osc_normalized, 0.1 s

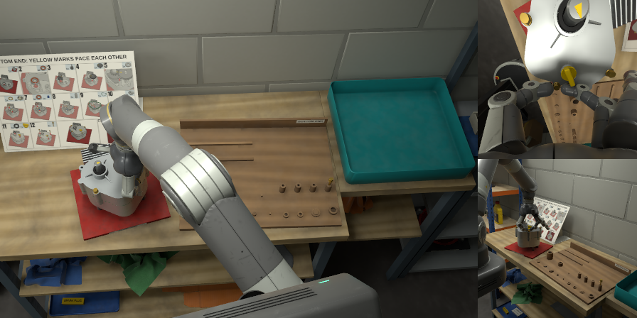R 622 294 166, 1 0 -100, 94 -34 1, 12, tips 0 -19 157, 30 120 161, 0 16 160, -30 119 162. Base. Camera -160 240 1441, 52 -15 -84, -21 -98 4

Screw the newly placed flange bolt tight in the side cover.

[0.000, 0.000, 0.000, 0.000, 0.000, 0.000, 0.84, 0.000, 0.000, 0.000, 0.000, 0.000, 0.000, 0.000, 0.000, 0.000, 0.000, 0.000, 0.000, 0.000, 0.000, 0.000]
